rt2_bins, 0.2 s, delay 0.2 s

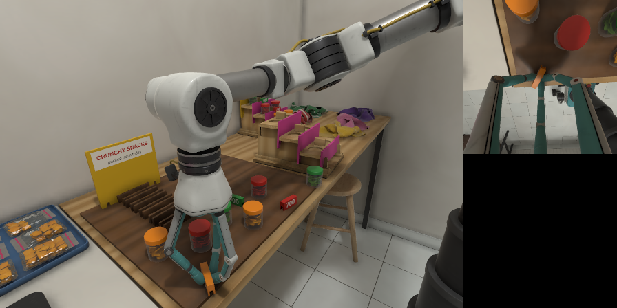R 356 334 28, 1 2 -100, -56 -83 -2, 6, tips 0 -14 199, 6 5 198, -3 5 198. Base. Camera 112 537 370, 62 -70 -36, -76 -65 -6

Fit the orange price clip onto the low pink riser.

0 131 119 149 127 127 135 247 128 128 128 129 127 128 128 128 128 128 128 128
